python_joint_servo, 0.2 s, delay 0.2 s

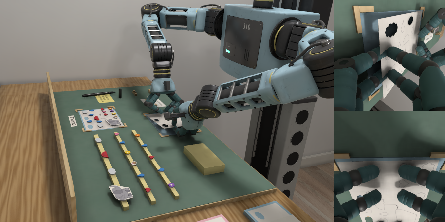R joints 92 49 -111 130 -100 59 81, 337 -84 16, 0 26 -97, -100 0 0, 20, tips 19 -18 109, 19 18 109, -19 18 109, -19 -18 109. L joints 98 60 -129 129 -60 20 -59, 335 46 39, -1 -78 -63, -1 -63 78, 0, tips 19 4 130, 19 -10 130, -19 -9 130, -19 5 130. Torso joints 633. Base. Camera 737 875 451, -36 -85 -37, -93 37 5
right.servo_j([1.600, 0.858, -1.936, 2.271, -1.743, 1.037, 1.418])
right.gripper.move(0.020)
right.move_thumb(0.019, -0.018, 0.109)
right.move_index(0.019, 0.018, 0.109)
right.move_middle(-0.019, 0.018, 0.109)
right.move_ring(-0.019, -0.018, 0.109)
left.servo_j([1.705, 1.051, -2.249, 2.249, -1.042, 0.341, -1.032])
left.gripper.move(0.000)
left.move_thumb(0.019, 0.004, 0.130)
left.move_index(0.019, -0.010, 0.130)
left.move_middle(-0.019, -0.009, 0.130)
left.move_ring(-0.019, 0.005, 0.130)
torso.move(0.633)
base.move(0.000, 0.000, 0.000)

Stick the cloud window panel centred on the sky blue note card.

right.servo_j([1.593, 0.855, -1.940, 2.268, -1.753, 1.032, 1.420])
left.servo_j([1.708, 1.049, -2.250, 2.248, -1.044, 0.342, -1.028])
left.move_thumb(0.019, 0.000, 0.129)
left.move_index(0.019, -0.001, 0.126)
left.move_middle(-0.019, -0.002, 0.127)
left.move_ring(-0.019, 0.000, 0.128)
